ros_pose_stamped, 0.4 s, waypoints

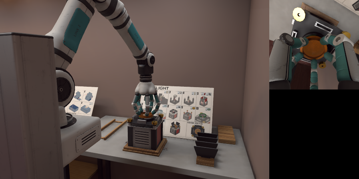R 545 -136 981, 0 0 -100, -50 -87 0, 53, tips 0 -35 145, 34 -11 146, 21 28 145, -20 28 146, -35 -12 146. Base. Camera -399 -443 1262, 92 36 -17, 36 -93 -1
pose: {position: {x: 0.5455, y: -0.1363, z: 0.9812}, orientation: {x: 0.966, y: -0.257, z: 0.000, w: 0.002}}
gripper: {position: 0.0533}
thumb: {thumb_x: 0.0000, thumb_y: -0.0346, thumb_z: 0.1453}
index: {index_x: 0.0341, index_y: -0.0114, index_z: 0.1461}
middle: {middle_x: 0.0206, middle_y: 0.0276, middle_z: 0.1453}
ring: {ring_x: -0.0204, ring_y: 0.0283, ring_z: 0.1460}
little: {little_x: -0.0350, little_y: -0.0117, little_z: 0.1459}
base: {forward: 0.0000, left: 0.0000, turn_left: 0.000}

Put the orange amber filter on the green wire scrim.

pose: {position: {x: 0.5456, y: -0.1360, z: 0.9726}, orientation: {x: 0.966, y: -0.257, z: 0.000, w: 0.002}}
gripper: {position: 0.0387}
thumb: {thumb_x: 0.0000, thumb_y: -0.0246, thumb_z: 0.1413}
index: {index_x: 0.0151, index_y: -0.0052, index_z: 0.1379}
middle: {middle_x: 0.0106, middle_y: 0.0147, middle_z: 0.1382}
ring: {ring_x: -0.0085, ring_y: 0.0124, ring_z: 0.1379}
little: {little_x: -0.0170, little_y: -0.0057, little_z: 0.1389}
base: {forward: -0.0002, left: 0.0002, turn_left: 0.000}
